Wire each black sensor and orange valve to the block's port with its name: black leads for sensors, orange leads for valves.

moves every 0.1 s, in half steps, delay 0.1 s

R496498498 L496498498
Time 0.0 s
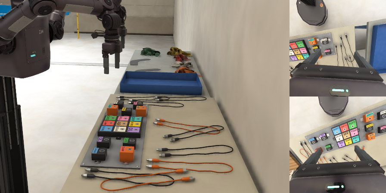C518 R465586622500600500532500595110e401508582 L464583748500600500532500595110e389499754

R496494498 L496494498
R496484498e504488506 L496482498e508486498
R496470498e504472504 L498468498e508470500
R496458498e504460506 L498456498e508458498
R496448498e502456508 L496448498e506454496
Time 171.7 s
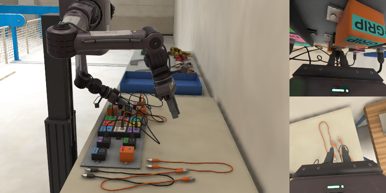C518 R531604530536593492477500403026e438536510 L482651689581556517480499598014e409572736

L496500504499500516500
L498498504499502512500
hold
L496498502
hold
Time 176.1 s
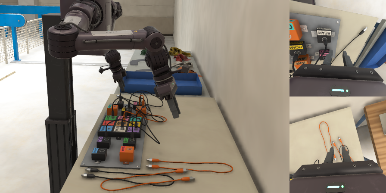C518 R531604530536593491477500403026e437536510 L472637726526592530500469595033e453526771

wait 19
Re502498500 L499490512502502504500e474472502
Re502498500 L499478522505504510500e452440503
L502472530503504514500
L496474532503504518500
L491474541505500524500
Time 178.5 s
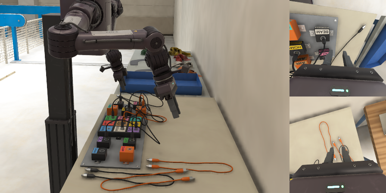C518 R531604530536593491477500403026e437536510 L474636727526592531507467594033e454521771

L483476543506498528500
L479476549508496532500
L477476556510496533500
L478474563514498535500
L482472567516500533500
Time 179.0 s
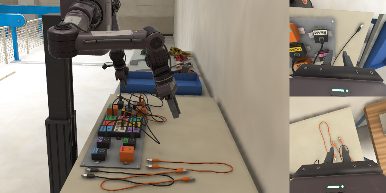C518 R531604530536593491477500403026e437536510 L473635729516594529514468594033e448518772

L490472571518504533500
L498480572519512543500
L504494566513516553500
L505502548509514548500
L502504530504510534500
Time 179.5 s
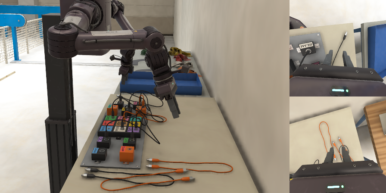C518 R532604530536593491477500403026e437536510 L473632745484590541536467587033e459527771

L499506520502508526500e540510494
L497506520499508522500e540502492
L499506522499508522500e550490491
L502512534500510532500e565496482
L503526550499514548500e588510468
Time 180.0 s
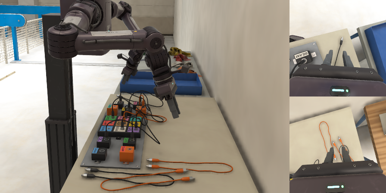C518 R531604530536593491477500403026e437536510 L473634752465583543550478584033e471527768

L503548554495514552500
L505566550493510543500
L500572536494506526500
L497566520499502510500
L497546508
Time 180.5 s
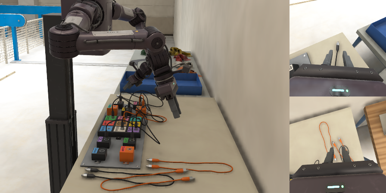C518 R532604530536593491477500403026e437536511 L474651763442569544560500580033e490538757

L498518502
hold
hold
L500500500
hold
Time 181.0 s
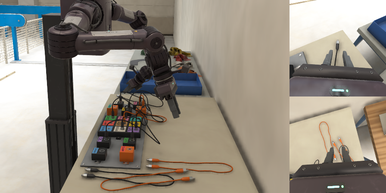C518 R532604530536593491477500403026e437536510 L474653763443570544560500580033e491540756

hold
L498498502
L498498504
hold
hold
hold
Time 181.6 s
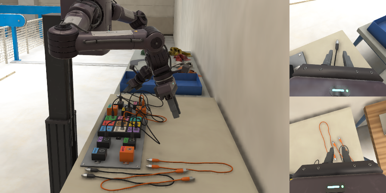C518 R532604530536593491477500403026e437536510 L474653763443570544560499580033e490540756

L475508516
L454518529e471510516
L450530533e469520514
L460538527498498500500e478526505
L475536516e492528497
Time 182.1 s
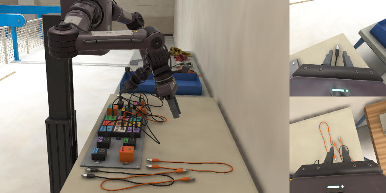C518 R531604530536593491477500403026e437536511 L465659769442570543560500580033e485543758

L488530507
L498518500
hold
L498500498
L496500500500500500467
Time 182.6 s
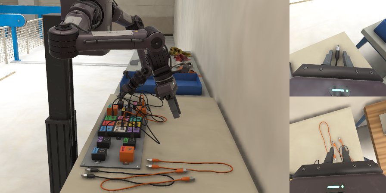C518 R532604530536593491477500403026e437536510 L464664770442570543560500580033e485546757

hold
hold
hold
hold
hold
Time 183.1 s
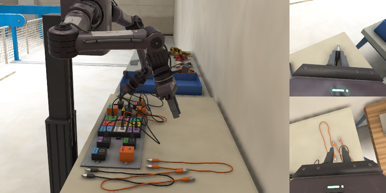C518 R532604530536593491477500403026e437536510 L464664770442570543560500580013e485547757

hold
hold
L498470498
L500438494
L503414478
L507406457498502502500
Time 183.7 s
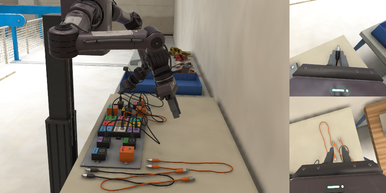C518 R532604530536593491477500403026e437536510 L464652768442570542560500580013e480539762

L512414439490506505500e497458510
L516426427483508509500e524454497
L521436413473512512500e539450488
L524442398461518514500e541454483
L523450388451524517500e533470484
